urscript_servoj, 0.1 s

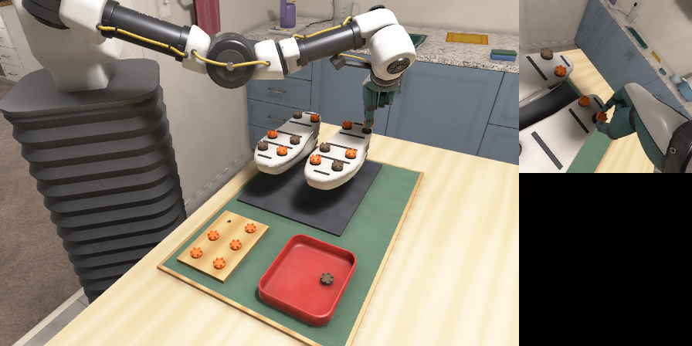R joints 61 10 44 41 -93 -69, 636 -229 1031, 0 0 -100, 38 93 0, 10, tips 16 29 124, 15 64 126, 7 44 66, -10 41 59, -21 40 54. Torso joints 453. Base. Camera 217 -991 1445, 15 82 -56, 98 -21 -4
servoj([1.0574, 0.1719, 0.7631, 0.7089, -1.6224, -1.2104])
rq_move(228)
set_thumb([0.016, 0.029, 0.124])
set_index([0.015, 0.064, 0.126])
set_middle([0.007, 0.044, 0.066])
set_ring([-0.010, 0.041, 0.059])
set_little([-0.021, 0.040, 0.054])
set_torso([0.453])
set_base([0.000, 0.000, 0.0000])

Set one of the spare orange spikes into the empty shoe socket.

servoj([1.0515, 0.1698, 0.7469, 0.7074, -1.6038, -1.2233])
rq_move(255)
set_thumb([0.016, 0.035, 0.123])
set_index([0.016, 0.057, 0.124])
set_middle([0.006, 0.044, 0.067])
set_little([-0.021, 0.041, 0.053])
set_base([0.000, 0.000, 0.0002])
